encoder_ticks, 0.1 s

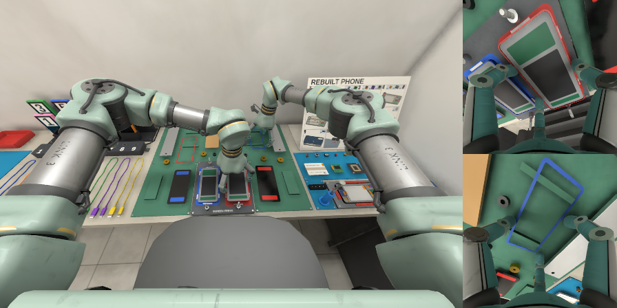R joints 93 14 -111 50 -97 88 -86, 649 -137 17, 0 7 -100, 4 -100 -7, 88, tips 0 -52 147, 45 26 147, -45 26 146. L joints 96 13 -104 108 -115 91 -21, 411 -2 35, -2 0 -100, 2 -100 0, 88, tips 0 62 146, 39 -25 146, -40 -24 146. Torso joints 287. Base. Head 0 48. Camera 106 0 517, 67 0 -75, 0 -100 0
3102,2210,784,2616,947,3048,1074,88,0,-52,147,45,26,147,-45,26,146,3141,2195,865,3282,744,3081,1807,88,0,62,146,39,-25,146,-40,-24,146,287,0,0,2048,2048,2594

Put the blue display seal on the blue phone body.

3100,2210,784,2613,949,3049,1072,87,0,-53,147,45,26,146,-45,26,147,3135,2189,856,3280,733,3079,1815,73,0,48,146,34,-15,145,-38,-16,146,287,0,0,2048,2048,2594
